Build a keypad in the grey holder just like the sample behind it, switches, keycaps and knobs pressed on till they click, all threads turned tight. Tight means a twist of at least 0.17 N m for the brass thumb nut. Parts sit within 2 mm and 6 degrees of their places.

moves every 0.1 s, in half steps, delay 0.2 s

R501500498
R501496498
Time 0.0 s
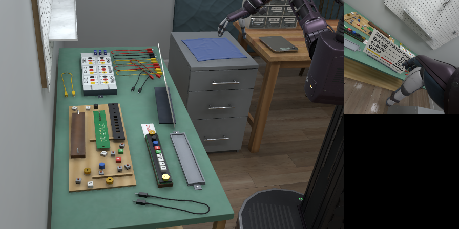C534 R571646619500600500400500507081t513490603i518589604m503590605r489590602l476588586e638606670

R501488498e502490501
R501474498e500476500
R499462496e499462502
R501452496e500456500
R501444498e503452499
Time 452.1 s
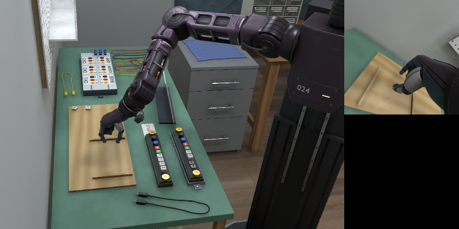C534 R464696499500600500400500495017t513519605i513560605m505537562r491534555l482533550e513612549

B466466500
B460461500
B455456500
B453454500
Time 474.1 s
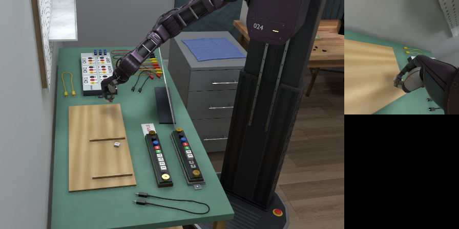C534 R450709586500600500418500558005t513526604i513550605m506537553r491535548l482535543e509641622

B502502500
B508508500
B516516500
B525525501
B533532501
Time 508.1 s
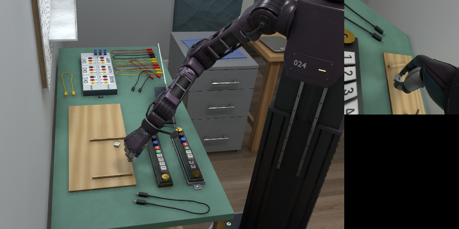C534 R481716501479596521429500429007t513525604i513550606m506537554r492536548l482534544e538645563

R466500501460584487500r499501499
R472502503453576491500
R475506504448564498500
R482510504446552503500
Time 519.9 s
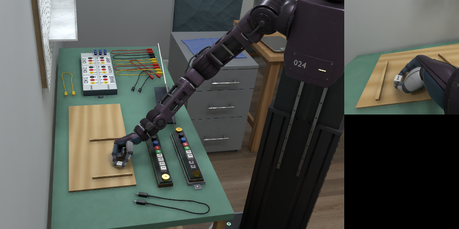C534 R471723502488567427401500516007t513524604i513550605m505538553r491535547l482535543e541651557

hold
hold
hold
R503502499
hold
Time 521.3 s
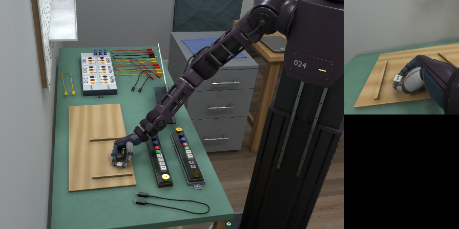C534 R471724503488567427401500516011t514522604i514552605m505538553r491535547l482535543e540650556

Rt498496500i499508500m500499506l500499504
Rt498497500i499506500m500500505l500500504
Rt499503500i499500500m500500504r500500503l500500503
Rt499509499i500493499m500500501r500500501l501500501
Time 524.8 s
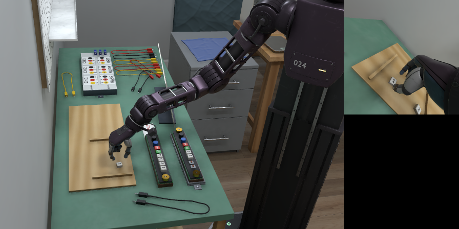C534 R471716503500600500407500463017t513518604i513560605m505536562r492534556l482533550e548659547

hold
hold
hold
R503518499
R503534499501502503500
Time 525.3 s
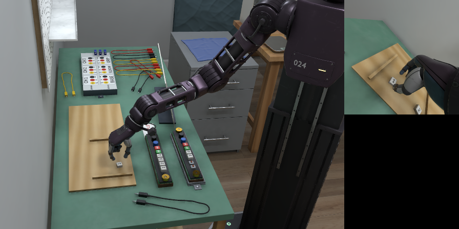C534 R471716503500600500407500462017t513518604i513560605m505536562r492534556l482533550e547658547

R501536496
R501526496
R501514498
R503506499
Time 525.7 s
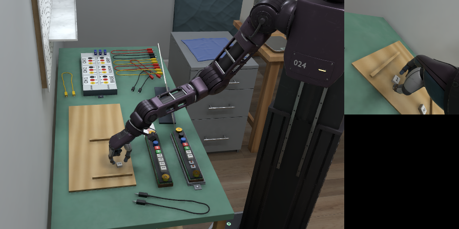C534 R471722503500600500407500463017t513518604i513560605m505536562r492534556l482533550e548659545

hold
hold
hold
Rt500504500i500496500
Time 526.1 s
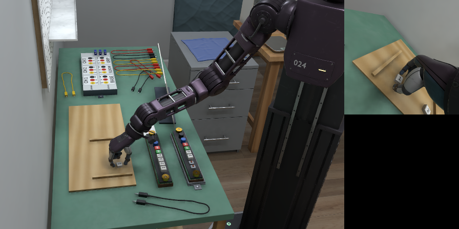C534 R471724502499600500407500463017t512518604i513560605m505536562r492534556l482533550e548660544

hold
Rt500504500i500496500
Rt500504500i500496500
Rt500504500i500496500
Ri500496500
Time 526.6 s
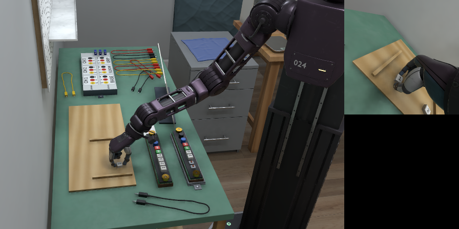C534 R471724502499600500407500463012t513522604i513556605m505536562r492534556l482533550e548660544

Rt500504500i500496500
Rt500502500i500499500
Rt501511497i502489497m500500499r500500499l500500499
Rt502522491i504478490m500500497r500500497l500500498
Rt504530485i506471484l501500498
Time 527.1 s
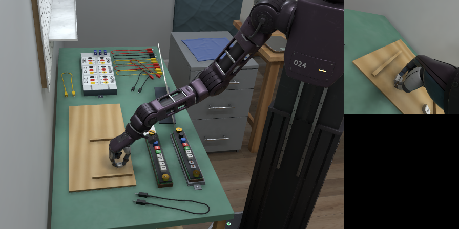C534 R471724502499600500407500463007t513525605i513553606m505536562r492534556l482533550e548660544

Rm500500497l501500498
R501486498t505529486i504471484m500500497r500500498l501500498
R503462499i505472485r500500498
R515440499500502500500m500500497r500500498l500500498
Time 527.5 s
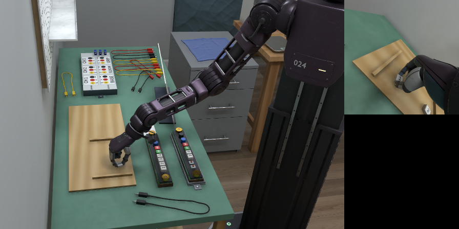C534 R471724502499600500407500463004t512527604i514551605m506537559r492534553l483533548e548660544

R541424497500504500500
R573434495500506500500t505530486m500500497r500500498l500500498
R599464493500508500500
R617490490501508498500
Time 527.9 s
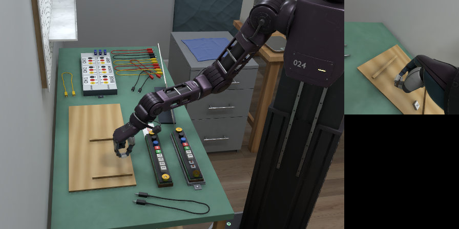C534 R476711502499600500406499465004t512527604i513551605m506537556r492534551l482533546e551660548

R621500490501508498500m500501498r500501498l500501498
R621502490501510498500e595502519
R621502490501510498500e577488534
R621502490500508500500e561478544
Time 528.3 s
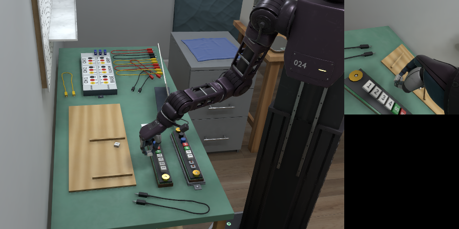C534 R499708501499600500404500471005t513527604i513551605m506537553r492534549l482534544e570663552

R621502490500508500500e554476545
R611506490499506497500r500501499l500501500e542476539
R592516490499504497500e525480532
R563524494e504484525
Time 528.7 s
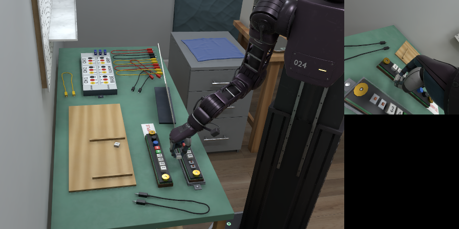C534 R523708500499600500403499477005t513527604i513551605m506538553r492534548l482534543e584660560

R531530496e489494513
R507524498e488498504
R499512497e494502498
R501504498e498500499
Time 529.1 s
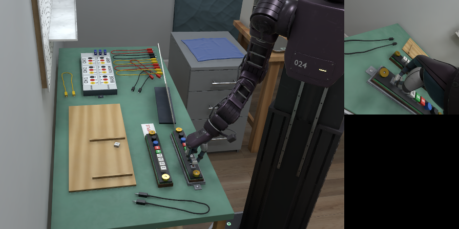C534 R534713499500600500402500478005t513527604i513551605m506538553r492535547l482535543e586656565

hold
hold
hold
hold
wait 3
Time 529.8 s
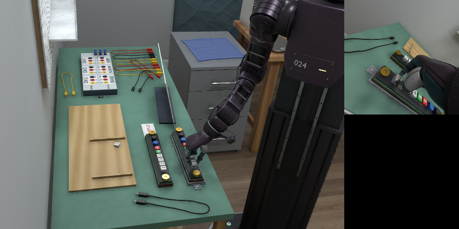C534 R534714499500600500403500478005t513527604i513551605m506538553r492535547l482535543e586657565

R499498497
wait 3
R501504496500504500500e497502497
R501506496500508500500e493504496
R501508496e488502498
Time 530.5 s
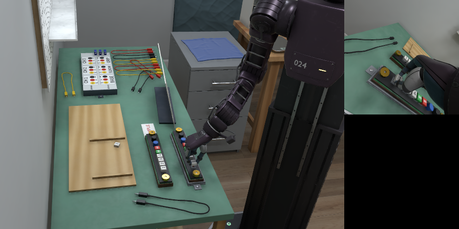C534 R534714499500600500402500478005t513527604i513551605m506538553r492535547l482535543e586657565

R501508498e485500501
R501510498e489500503
R501508498
R501504498
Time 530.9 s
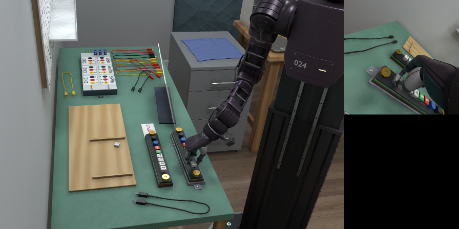C534 R534716499500600500402500481005t513527604i513551605m506538553r492535547l482535543e584657565

hold
hold
R501508498
R501514498
R501516498
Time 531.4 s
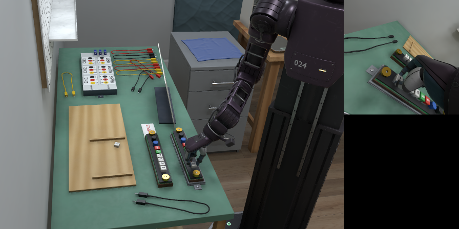C534 R534716499500600500402500481005t513527604i513551605m506538553r492535547l482535543e583657565

R501518498
hold
hold
R500502500t506530485i506473486r499501500
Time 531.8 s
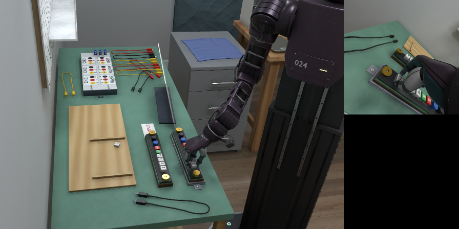C534 R534718499500600499402500481005t513527604i513551604m506538553r492535547l482535543e583657564

R500496500
R501496498
hold
hold
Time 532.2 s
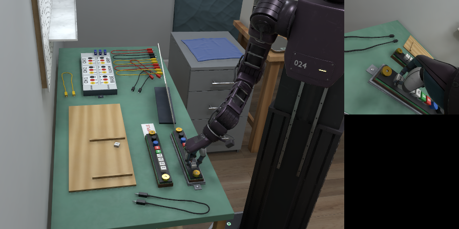C534 R534717499500600500402500481005t513527604i513551604m506538553r491536547l482535543e583657564

Rt503524490i504479491
Rt501508498i501492498
Rt500499500i500501500
Rt500497500i500503500
Rt500495500i500505500
Rt500492500i500508500m500499504r500498502l501498502
Rt500494500i500506500m500500505r500499503l500499502
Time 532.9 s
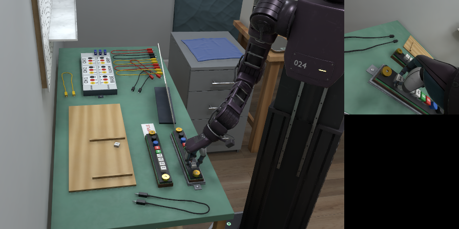C534 R534717499500600500402500481008t513524604i513553605m506538553r491536547l482535543e583657564

Rt500497500m500500505r500498506l500498505
R501498498m500500505l500499504
R501492498m500500504r500500502l500500502
R499484497m500499504r500500502l501500501
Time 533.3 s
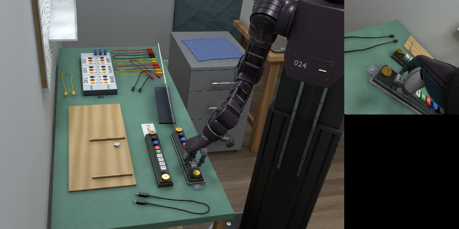C534 R534717499500600500402500481018t513518604i513560605m506537557r491534550l482534545e583657564

R489478496l501500501
R478480495
R475486492r500500502l500500502
R479494493
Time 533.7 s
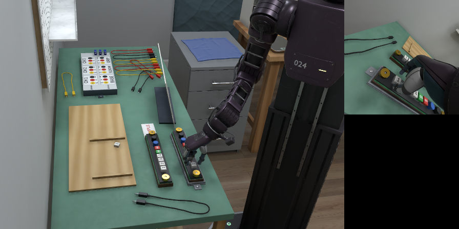C534 R533714499500600500402500481018t513518604i513560605m506536562r491534554l482533548e583657565

hold
R497502497
R501510498
R501518498
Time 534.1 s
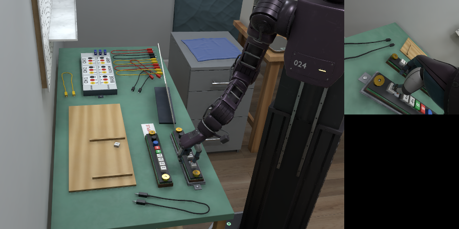C534 R529712498500600500402500481018t513518604i513560605m506536562r491534556l482533550e579658564

R501524498
R503528499
R502528501t501501501
R497524501
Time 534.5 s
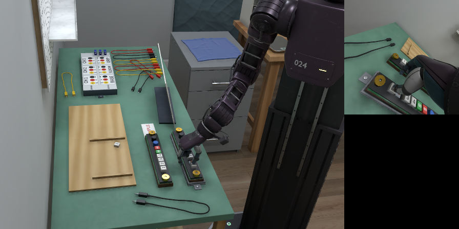C534 R529714498500600499402500481018t512518604i513560605m506536562r491534556l482533550e579658563

R492504504
R482482511503504503500t502500502e490494511
R449470527501508503500
R418468544499514502500
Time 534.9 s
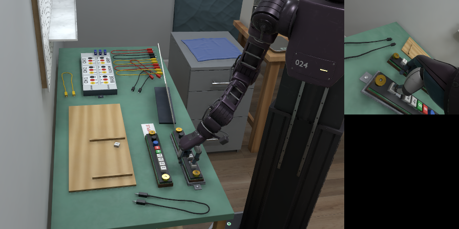C534 R529714498502600499402502481018t513518604i513560605m506536562r491534556l482533550e578658564

R398478555499518502500t500500499
R393490557501520503500t499500499e441482512
R390498558502522501500
R391500556500522500500
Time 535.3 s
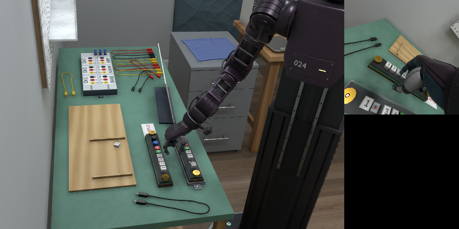C534 R514709506501600500401501489017t513519605i513560605m506536562r491534556l482533550e570655567

R391498556499522502500
R392498559501522503500
R393498557502520501500e437484487
R395502556500520500500e434482484
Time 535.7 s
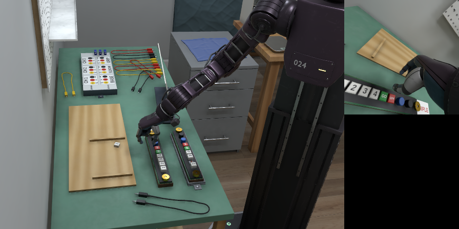C534 R491709517501600499400501505017t513519604i513560605m506536562r491534556l482533550e558652567

R416516544500514500500
R439530532501510503500
R470536515
R492532504
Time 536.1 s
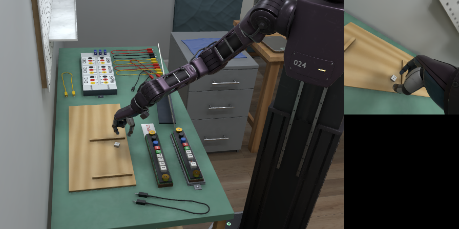C534 R470710528501600499402501518017t512519604i513560605m506536562r491534556l482533550e546649563

R504520499
R503508499
hold
hold
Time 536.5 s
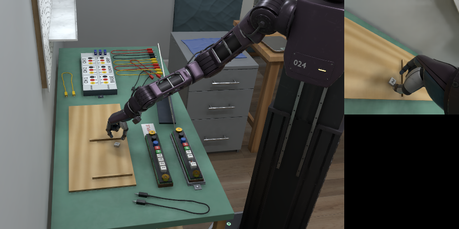C534 R465716531500600500402500520017t512519604i513560605m506536562r491534556l482533550e544651560

hold
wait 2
R503518497
R501534496
R501536496
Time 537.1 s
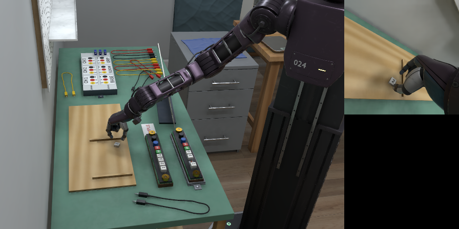C534 R465716531500600500402500520017t512519604i513560605m506536562r491534556l482533550e544651559

R501528496
R503514499
hold
hold
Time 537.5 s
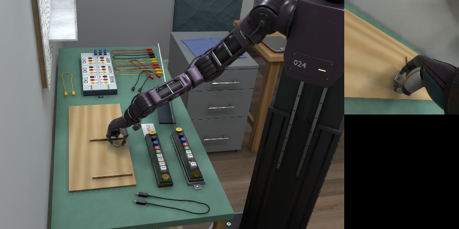C534 R466723530500600500402500520017t512519604i513560605m506536562r491534556l482533550e544653556

hold
R501500498501500498500
Rt500504500i500496500
R500500500
Rt500504500
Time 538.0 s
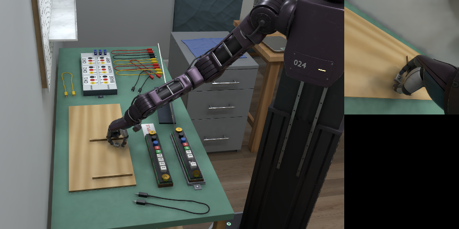C534 R466724530500600500402500520017t512519604i513560605m506536562r491534556l482533550e544653555

Rt500504500i500496500
Rt500504500
Ri500496500
Rt500503500i500496500
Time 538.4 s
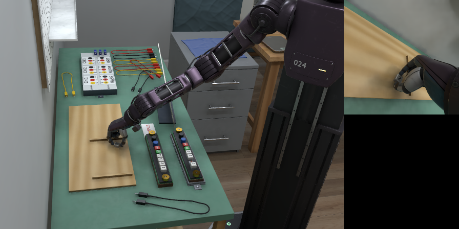C534 R466724530501600500402501520011t513523604i513557605m506536562r491534556l482533550e544653555

Rt500504500i500496500
Rt500499500i500499500
Rt501511496i502488496m500500499r500500499l501500499
Rt502522491i504477490m500500497r500500497l501500498
Rt504530486i506470485
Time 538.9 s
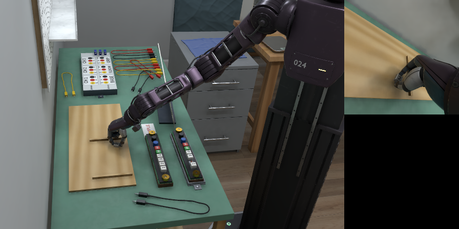C534 R465724530500600500402500520007t513526605i513554606m506536562r491534556l482533550e544653555

Ri505472485m500500497l501500498
Ri504472485m500500497r500500498l501500498
R501496498r500500498
R503474499i505473486m500500497r500500498l500500498
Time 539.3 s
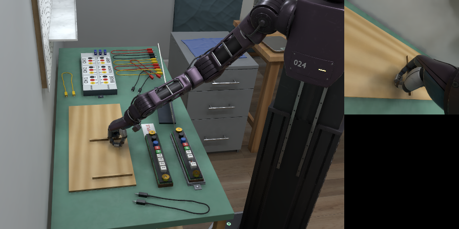C534 R466724531501600500402501520004t512528604i513552605m506536559r491534553l482533548e544653555

R507446498499496502500
R532426487499492502500t505529486m500500497r500500498l500500498
R564426473500486500500e533480559
R597450461501482498500e551488550
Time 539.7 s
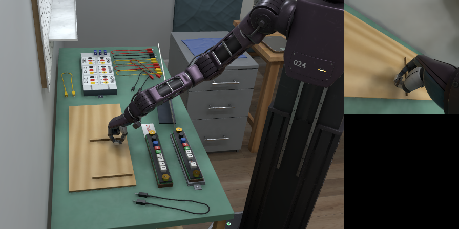C534 R466719530500600500402500519004t512528604i514552605m506536556r491534551l482533546e545652558

R617478452501478498500m500501499r500501498l500501498e563500538
R624498449500476500500e572506526
R625502447500476500500e572506519
R625502447498476499500e569504514
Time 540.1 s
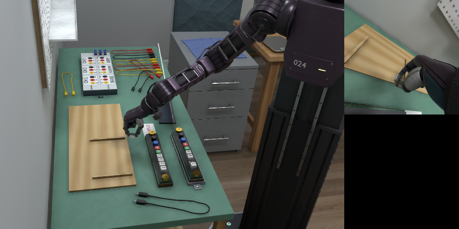C534 R483708524500600500400500507004t512528604i514552605m506537554r492534549l482533544e555650569

R625502447499476497500m500501499r500501499l500501500
R625502447501478498500
R622502450500480500500
R605510457500484500500
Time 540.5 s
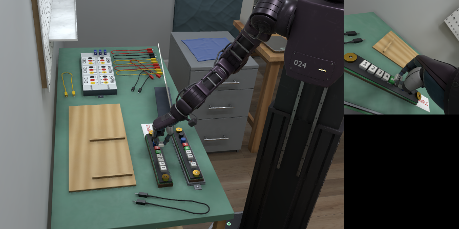C534 R509708514500600500400500490004t512528604i514552605m506537553r492535548l482534543e569651572

R582518464498488499500e547506490
R547528478e526506492
R520532490
R503520497
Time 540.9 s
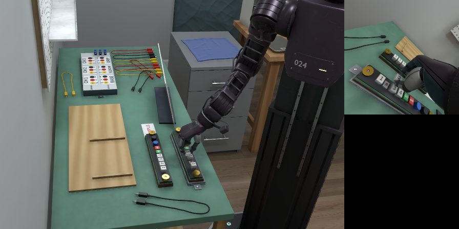C534 R530710506499600500402500479005t512528604i514552605m506538552r492535547l482535543e583653571

R501508498
hold
hold
hold
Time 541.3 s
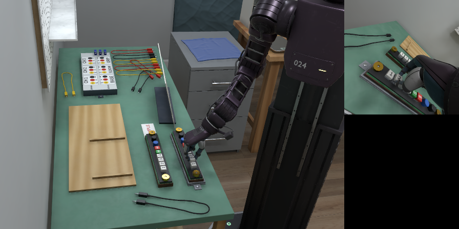C534 R533714505500600499402500478005t512528604i514552605m506538552r492535547l482535543e585654570

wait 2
R501502498502504501500
R499504496502508501500t506529485r500501499
R499506496500508500500
R501506496
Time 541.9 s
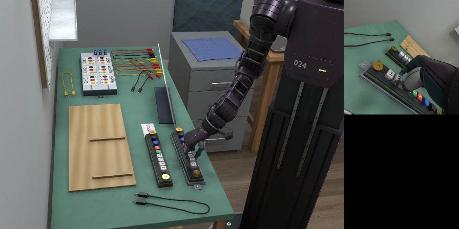C534 R533715505500600500402500480005t512528604i514552605m506538552r492535547l482535543e585654569

R501508498
R501508498
hold
Rt501528486
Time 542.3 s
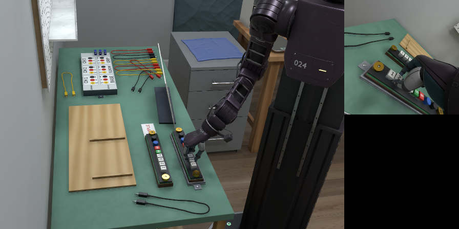C534 R533716505500600500402500482004t516528604i513552605m506538552r492536547l482535543e586655568

hold
hold
R501504496501498498500
R501502496500496500500
R502502494500494500500t500528486
